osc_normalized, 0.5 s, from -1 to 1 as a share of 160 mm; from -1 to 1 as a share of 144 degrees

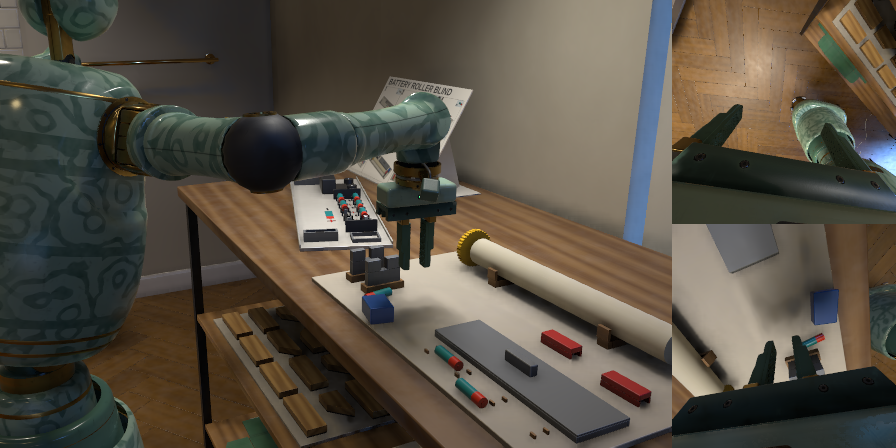R 310 -581 82, 1 0 -100, -82 58 0, 24. L 361 382 128, 0 0 -100, 0 -100 0, 110. Base. Camera -546 -1059 442, 77 56 -30, 59 -81 -1

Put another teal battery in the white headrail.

[-0.624, -0.588, -0.088, -0.003, 0.000, 0.024, 0.57, 0.000, 0.000, 0.000, 0.000, 0.000, 0.000, -1.00, 0.000, 0.000, 0.000]
